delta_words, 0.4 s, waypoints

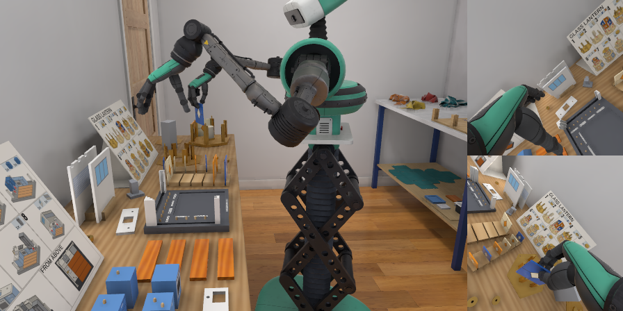R -155 265 1596, -3 100 -1, -90 -3 -44, 0, tips 15 40 124, 24 53 125, 7 54 125, -10 38 58, -22 42 51. L -190 176 1017, 1 100 -1, 100 -1 -9, 96, tips 15 12 123, 21 -106 124, 4 -106 125, -13 -107 122, -28 -104 102. Base. Camera 513, -1 30 96, 100 2 0

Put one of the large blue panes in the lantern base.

R left 20 up 3 away 164 ccw 18t502519492i498491496m499492496r500500500l500500500 L right 0 B500500500
